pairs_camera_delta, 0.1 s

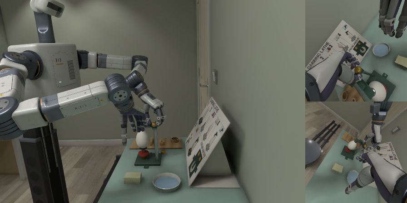R -81 124 825, 6 97 23, 27 -24 93, 96, tips 15 -12 123, 21 106 124, 4 106 125, -13 107 122, -28 104 102. L 8 98 1020, 7 97 24, -85 -7 53, 29, tips 15 -24 124, 24 -68 125, 6 -69 125, -10 -42 56, -22 -41 51. Base. Camera 1340, -6 -97 -24

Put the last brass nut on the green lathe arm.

R: position x=+0 y=+0 z=+0 thumb thumb_x=+0 thumb_y=+0 thumb_z=+0 ring ring_x=+0 ring_y=+0 ring_z=+0 | L: position x=+0 y=+0 z=+0 grip=+8 thumb thumb_x=+0 thumb_y=+3 thumb_z=+0 index index_x=+0 index_y=-5 index_z=+0 middle middle_x=+1 middle_y=-4 middle_z=+0 ring ring_x=+0 ring_y=+2 ring_z=+7 little little_x=+0 little_y=+1 little_z=+5 | base forward=+0 left=+0 turn_left=+0.0
